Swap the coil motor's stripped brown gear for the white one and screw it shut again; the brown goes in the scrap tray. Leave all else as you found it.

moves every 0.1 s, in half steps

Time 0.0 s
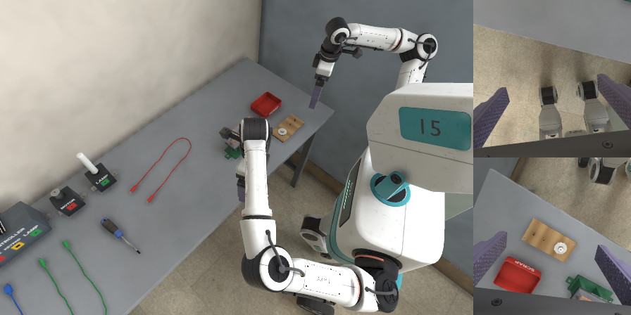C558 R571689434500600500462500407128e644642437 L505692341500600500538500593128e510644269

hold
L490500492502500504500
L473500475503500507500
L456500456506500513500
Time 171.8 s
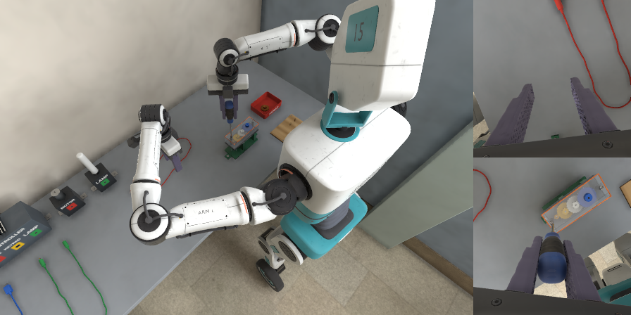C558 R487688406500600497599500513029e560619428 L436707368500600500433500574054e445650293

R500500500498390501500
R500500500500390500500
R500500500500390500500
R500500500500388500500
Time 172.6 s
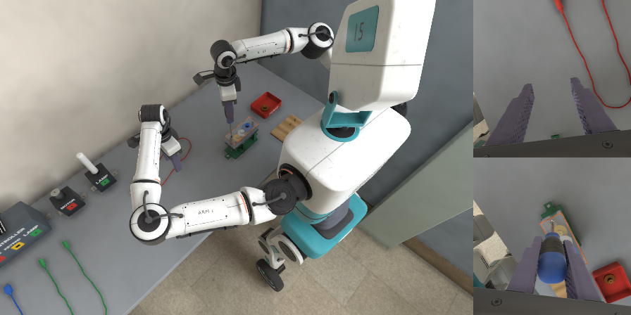C558 R487688407503600501474500597029e556628431 L436707368500600500433500574054e445650293

R501500502500388500500
R500500500500390500500
R500498500500390500500
R500498500500388500500
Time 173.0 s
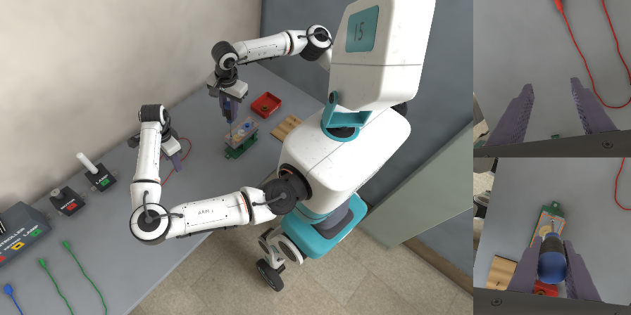C558 R487688407501600503410500543029e555631432 L436707368500600500433500574054e445650293

R500500500499388498500
R500500500499390498500
R500500500500390500500
R500500500500388500500
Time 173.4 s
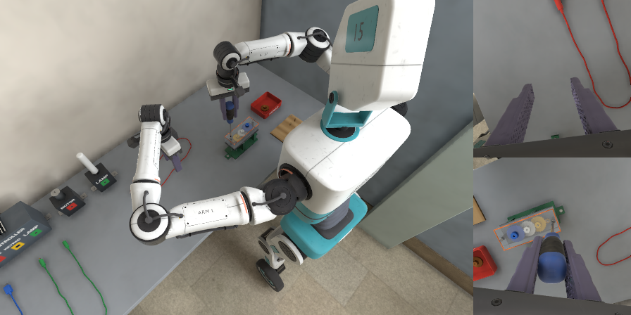C558 R487688407499600503408500460029e555634434 L436707368500600500433500574054e445650293

R500500500500388500500
R498500501500390500500
R500500500500398500500e502504505
R500506500500436500500
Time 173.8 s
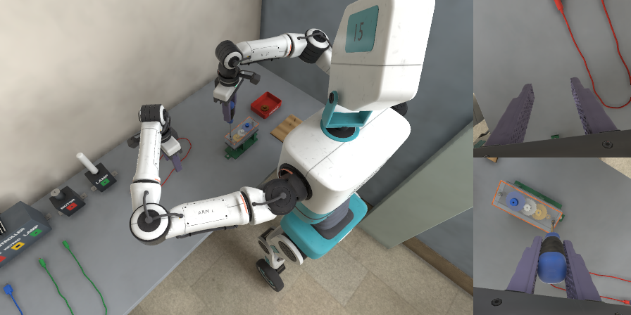C558 R487688407497600501463500407029e556636436 L436707368500600500433500574054e445650293

R500512500500486500500
R499510498500544500500
R499508498500592500500
R500508500500612500500
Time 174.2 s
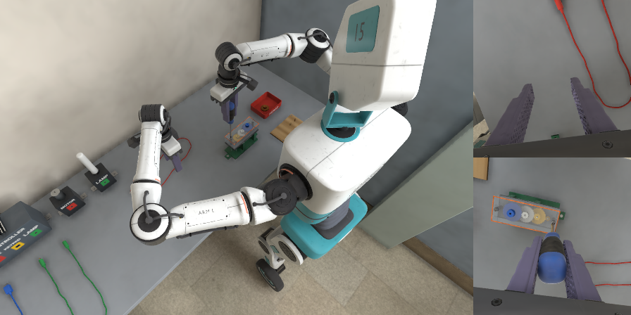C558 R487689407498600503428500431029e556636436 L436707368500600501433500574054e445650293

R498508501500614500500
R498508501500614500500
R498508501500616500500
R498508501503616501500
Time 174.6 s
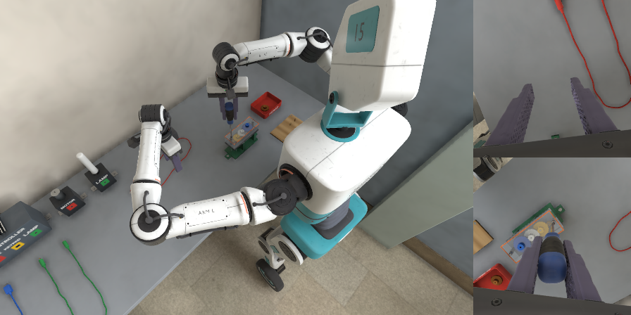C558 R487689406501600502401501510029e555633434 L436707368500600500433500574054e445650293

R499508503503616501500
R499508503503616501500
R500508504503614501500
R500508504503614501500e502484495
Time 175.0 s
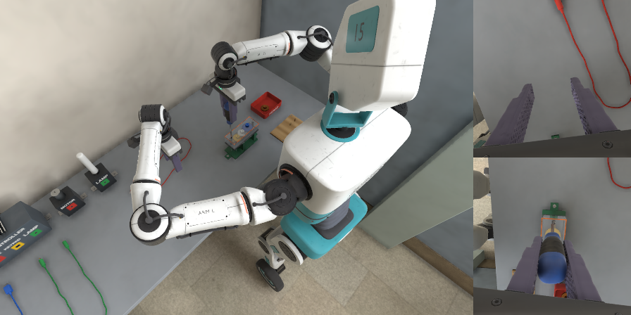C558 R487689406503600500443501582029e555631432 L436707368500600501433500574054e445650293

R500508504502616499500e504482494
R499508503504616498500
R499508503504616498500
R501508502504616498500
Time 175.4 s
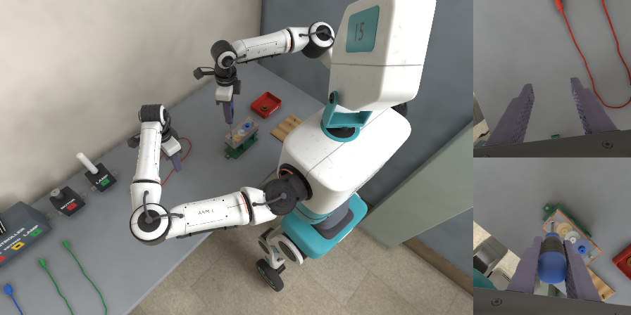C558 R487689406503600498527501596029e556628431 L436707368500600501433500574054e445650293

R501508502502616499500
R501508502502614499500
R499508503501614497500
R499508503501616497500
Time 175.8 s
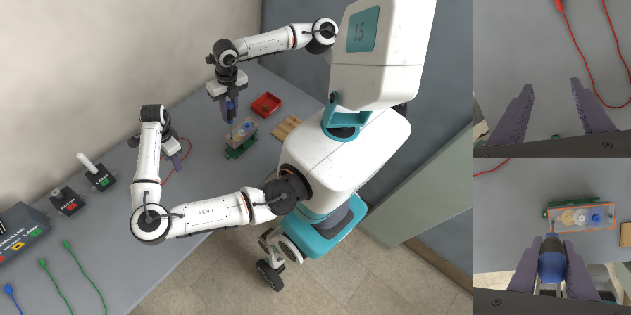C558 R487689406501600496586501552029e558624431 L436707368500600501433500574054e445650293

R501508502504616498500e509472487
R501508502504616498500e510470482
R501508502502608499500e508474483
R499508503502566499500
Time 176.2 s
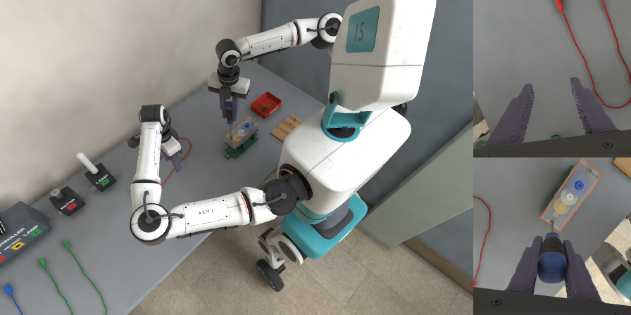C558 R487689406498600496593501464029e561618428 L436707368500600501433500574054e445650293

R499508503502524499500
hold
hold
R499500503504494498500
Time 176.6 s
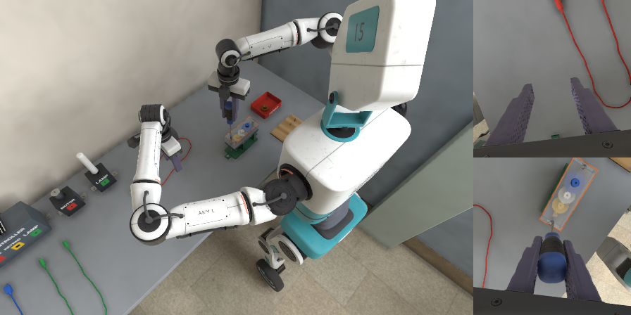C558 R487689406498600496592500460029e561618427 L436707368500600501433500574054e445650293

R499494503505480498500
R500490500504444500500
R502492499501410502500
R500494500498396501500
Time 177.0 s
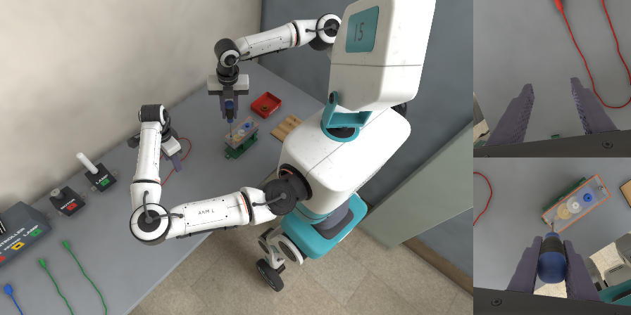C558 R487687406499600499599501511029e560619428 L436707368500600500433500574054e445650293

R498496501500394500500
R498496501500394500500
R500494500500394500500
R500494500500394500500
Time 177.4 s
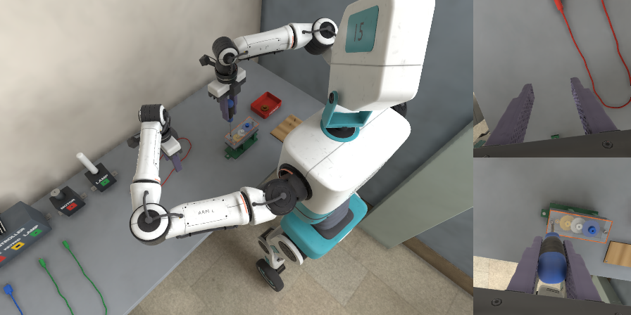C558 R487686407501600499560500580029e558624430 L436707368500600500433500574054e445650293

R500496500500394500500
R500496500500394500500
R500496500500394500500
R502496499500392500500e497508503
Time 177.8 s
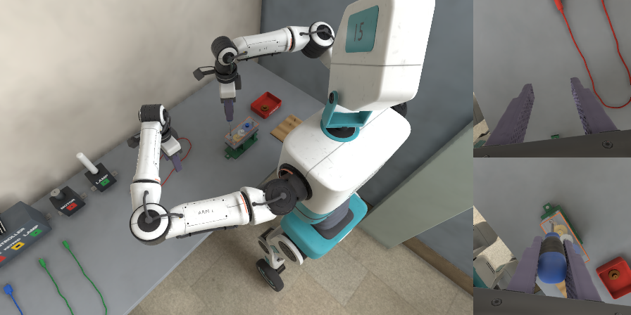C558 R487685407502600500482500598029e556628431 L436707368500600500433500574054e445650293

R502496499500392500500
R500494500500394500500
R500496500498394501500
R500496500500394500500
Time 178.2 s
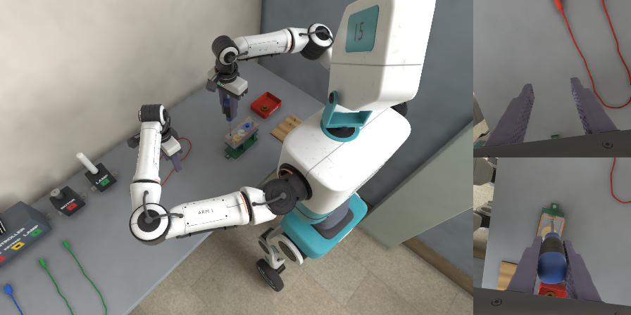C558 R487684407501600501416500554029e556630432 L436707368500600500433500574054e445650293

R500496500500394500500
R499496498499394498500
R500494500500394500500
R500494500500392500500
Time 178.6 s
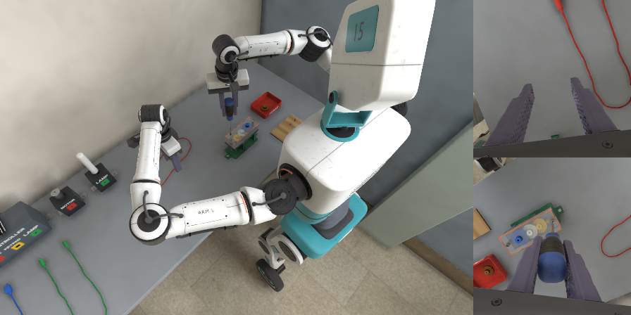C558 R487683407500600501403500475029e555632433 L436707368500600500433500574054e445650293

R500496500500392500500
R500496500500394500500e503500501
R500496500500402500500e508484499
R500496500502438499500
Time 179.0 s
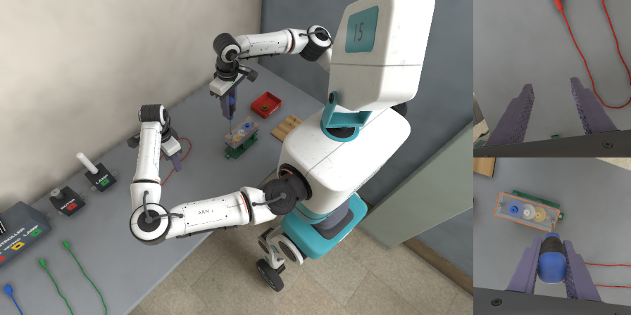C558 R487682407499600501446500416029e556632433 L436707368500600500433500574054e445650293

R500498500
hold
hold
R499510498498500501500
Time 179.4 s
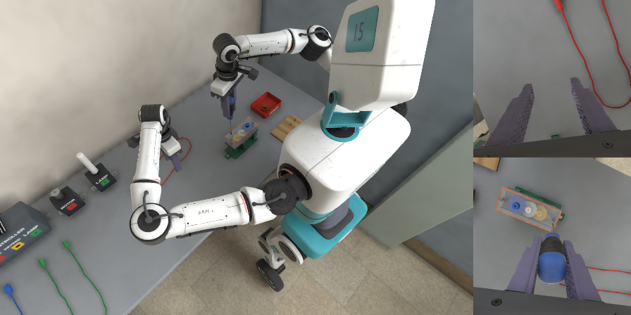C558 R487683407499600501449501414029e555632433 L436707368500600500433500574054e445650293

R498522496
R499526498
R501526497500498500500
R500522500
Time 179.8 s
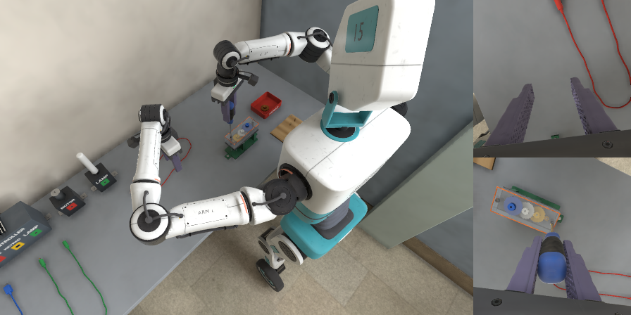C558 R487688406499600501450500413029e555634435 L436707368500600500433500574054e445650293

R500516500500508500500
R500508500500546500500
R500504500498586501500
R500504500497604499500
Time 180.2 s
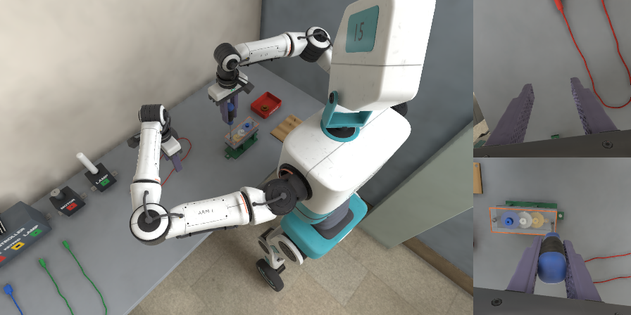C558 R487690406499600501418500443029e556634435 L436707368500600500433500574054e445650293

R500502500499608498500
R501502497500608500500
R501502497500608500500e504482494
R499502498498608501500
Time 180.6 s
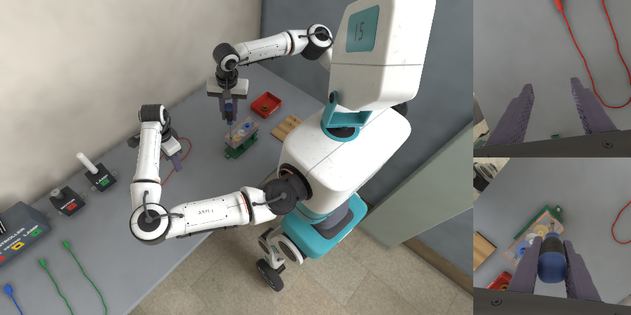C558 R487690406500600501403500523029e556631433 L436707368500600500433500574054e445650293

R499502498497608499500
R499502498499606498500
R499502498500606500500
R499502498500608500500
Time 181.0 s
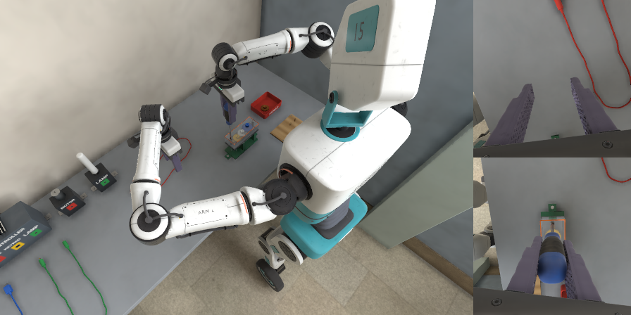C558 R487690406501600500451500587029e556628432 L436707368500600500433500574054e445650293

R500502500498608501500e507480492
R500502500498608501500
R499502498500608500500
R499502498500608500500
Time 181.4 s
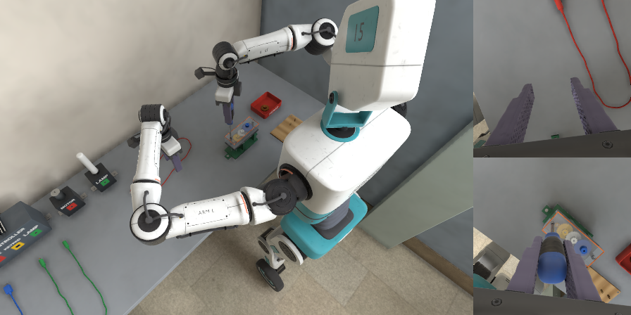C558 R487690406501600499532501595029e558624430 L436707368500600501433500574054e445650293

R499502498500608500500
R498502501500606500500
R498502501500606500500
R498502501500608500500
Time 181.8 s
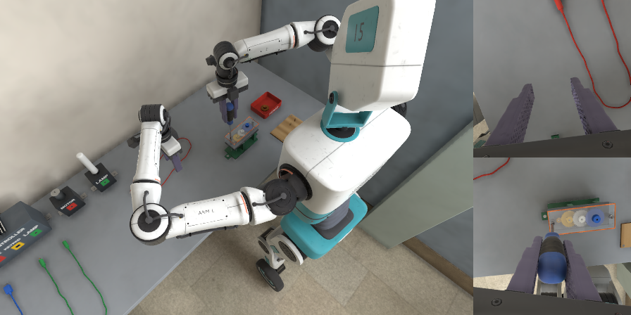C558 R487690406500600498591501541029e559620428 L436707368500600501433500574054e445650293

R500502500500608500500e507474481
R500502500500608500500
R500502500500600500500
R500502500500560500500
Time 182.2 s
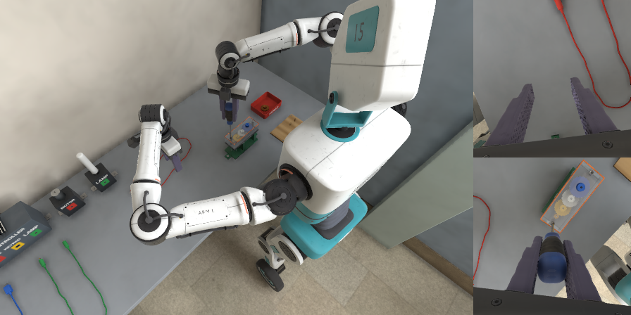C558 R487690406498600498594501467029e561615424 L436707368500600500433500574054e445650293

R500502500500520500500
hold
hold
R497494499500492500500
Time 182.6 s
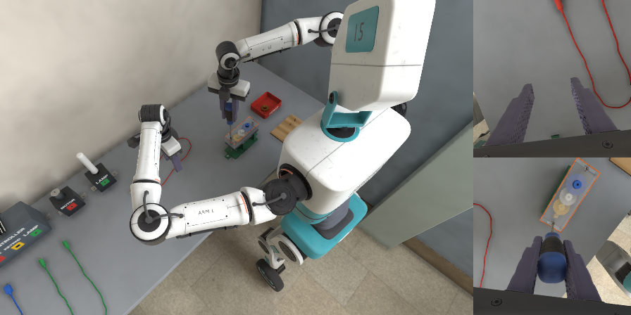C558 R487690406498600498593501464029e561614423 L436707368500600500433500574054e445650293

R499488498500476500500
R499490498500440500500
R501496502500406500500
R498500501500392500500
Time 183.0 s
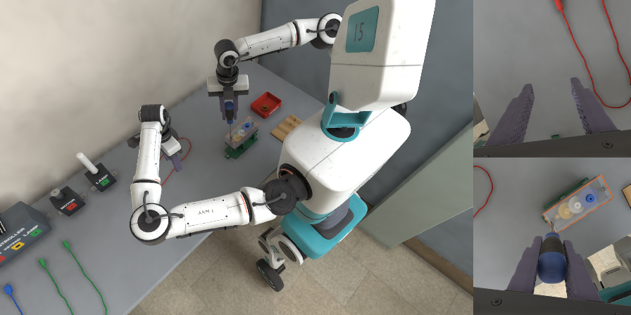C558 R487688406500600498599501517029e560617425 L436707368500600500433500574054e445650293

R498500501501390502500
R500498500501390502500
R502498499500390500500e495516509
R500500500500390500500
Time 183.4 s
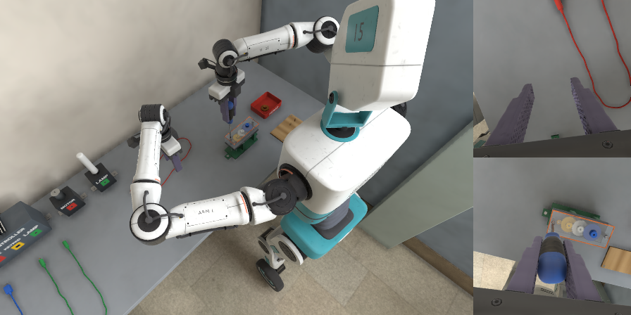C558 R487688406501600498561501579029e558621428 L436707368500600500433500574054e445650293

R500502500501390502500
R500500500501388502500
R501498502500388500500
R500500500500390500500
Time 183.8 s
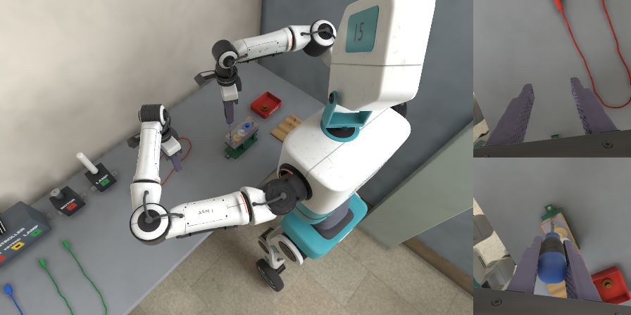C558 R487688406501600500470501595029e557626431 L436707368500600500433500574054e445650293

R499500498500390500500
R500500500500388500500
R500500500500388500500e498510505
R501500502500390500500
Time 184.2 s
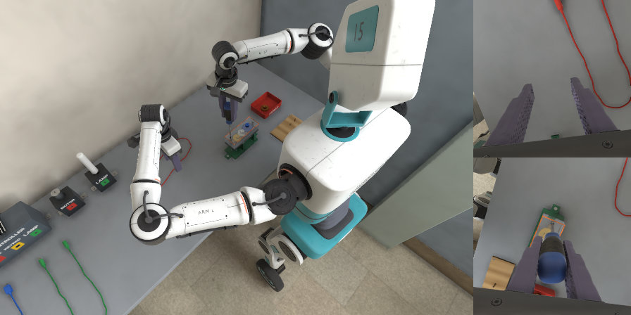C558 R487688406501600501408500540029e556629432 L436707368500600500433500574054e445650293

R500500500500390500500
R500500500500388500500
R500500500500388500500
R500500500500390500500
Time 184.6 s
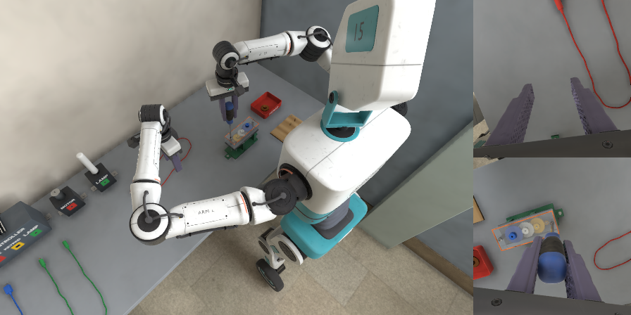C558 R487688406500600501410500457029e555633434 L436707368500600500433500574054e445650293

R500500500500390500500
R500500500501388502500
R500500500501396502500
R502506499500436500500
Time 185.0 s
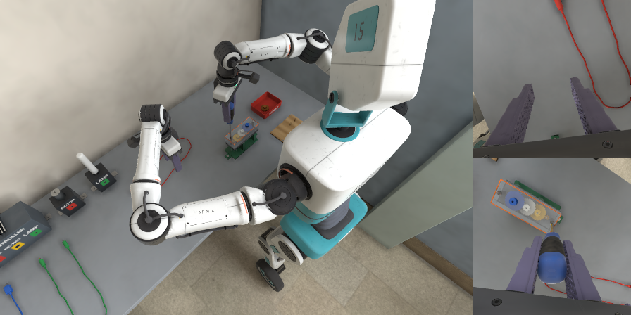C558 R487688406498600500466500406029e555636435 L436707368500600500433500574054e445650293

R500512500500488500500
R500510500500546500500
R499504498499590498500e500484491
R499502498499610498500
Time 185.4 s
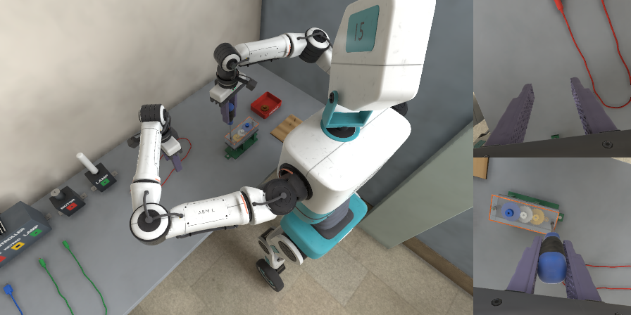C558 R487690406499600501438500421029e555635435 L436707368500600500433500574054e445650293

R501502497499614498500
R502502499500612500500
R502502499500612500500
R500502500497612499500
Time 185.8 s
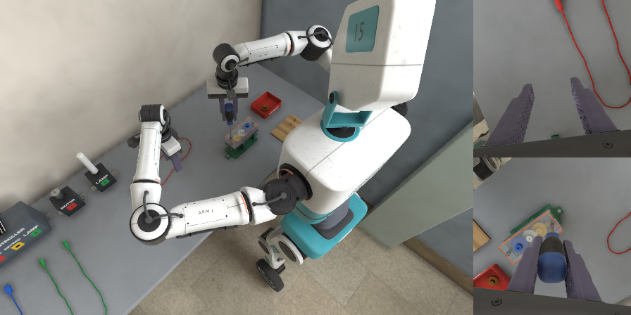C558 R487690406500600501400500508029e556632434 L436707368500600500433500574054e445650293

R499502498497612499500
R499502498500612500500
R501502497500614500500
R499502498498614501500e506480493
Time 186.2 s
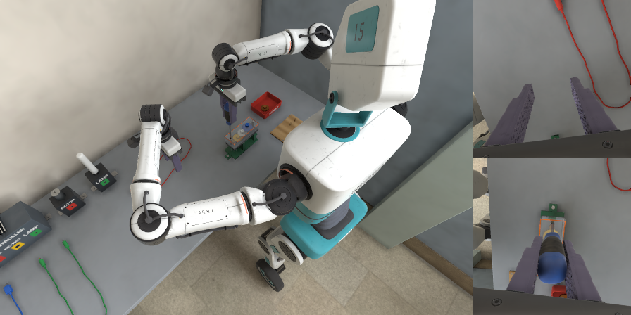C558 R487690406501600501442500581029e556629432 L436707368500600500433500574054e445650293

R499502498497612499500
R499502498497612499500
R499502498500612500500
R499502498500612500500
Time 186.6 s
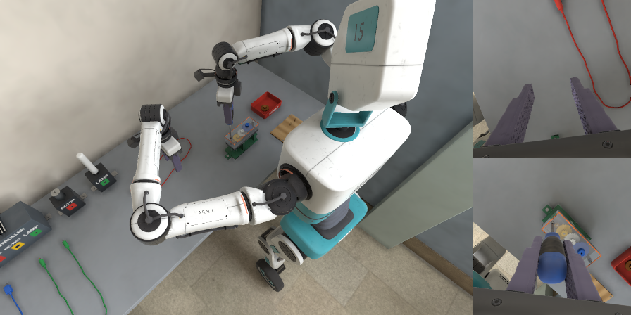C558 R487690406501600499524501597029e557625430 L436707368500600500433500574054e445650293

R499502498500614500500
R499502498500614500500
R500502500498612501500e508476490
R500502500498612501500
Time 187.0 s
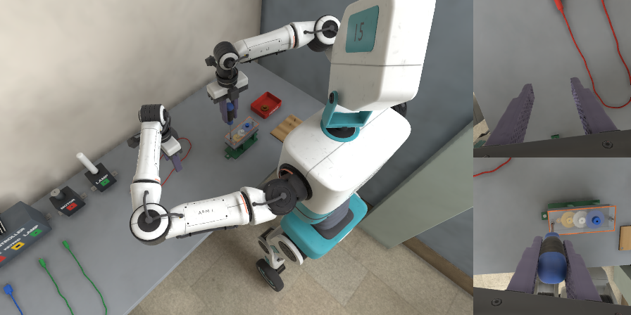C558 R487690406500600498590501544029e559620428 L436707368500600500433500574054e445650293

R497502499500612500500
R497502499499612498500
R497502499500606500500
R500502500500564500500
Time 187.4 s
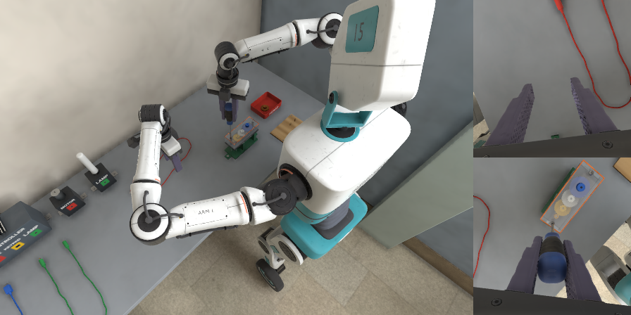C558 R487690406499600499594501467029e560616424 L436707368500600500433500574054e445650293

R500502500500520500500
hold
R500502500500500500500
hold
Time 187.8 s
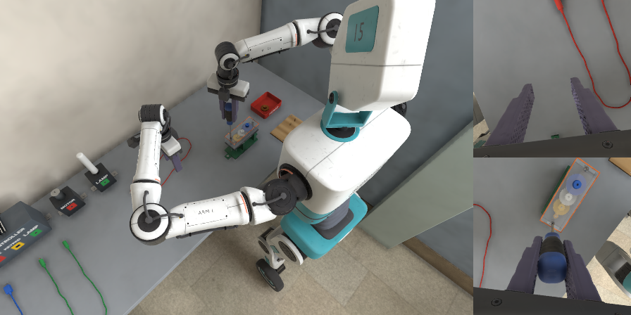C558 R487690406499600499593501463029e560615424 L436707368500600500433500574054e445650293

hold
R500496500498490501500
R498488501496476500500
R498488501497442499500
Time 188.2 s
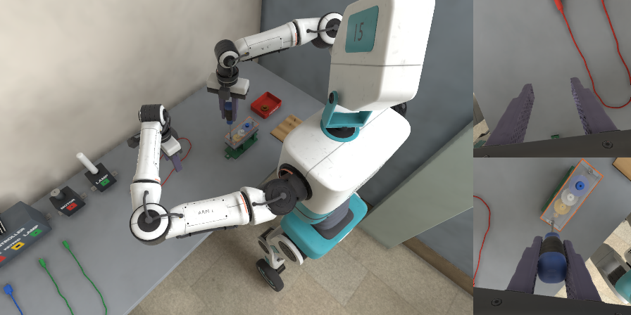C558 R487688406499600497597500477029e560616424 L436707368500600500433500574054e445650293

R501496502500406500500
R500500500501392502500
R500498500499390503500e494516511
R501498502500390500500
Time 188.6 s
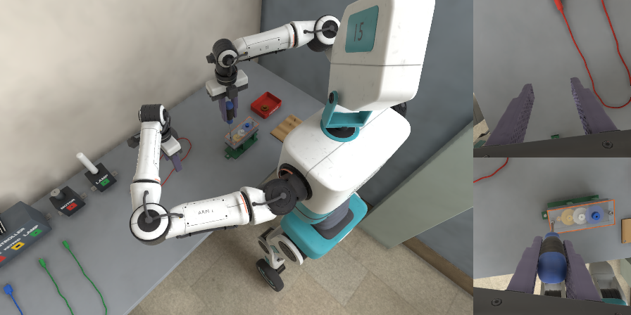C558 R487688406501600497583501555029e559620427 L436707368500600500433500574054e445650293

R500500500500390500500
R500500500501388502500
R500500500501388502500
R500500500500390500500
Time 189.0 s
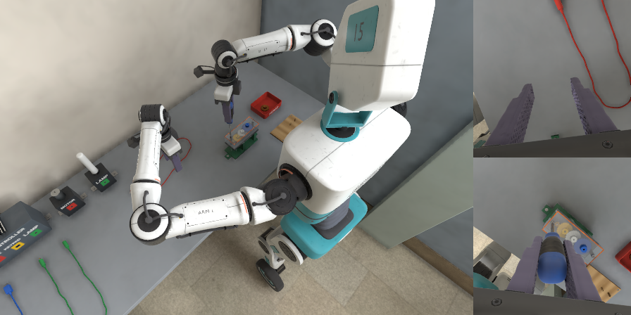C558 R487688406502600499523501597029e557624429 L436707368500600500433500574054e445650293

R500500500500390500500
R500500500500388500500
R501500502500388500500
R500500500500390500500e498510505
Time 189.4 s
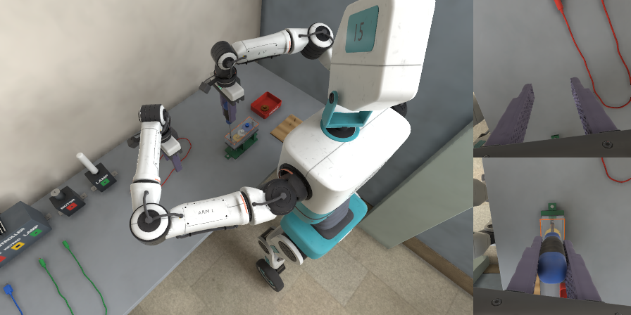C558 R487688406502600501433500574029e556629431 L436707368500600500433500574054e445650293

R500500500500390500500
R500500500500388500500
R500500500500388500500
R500500500500390500500
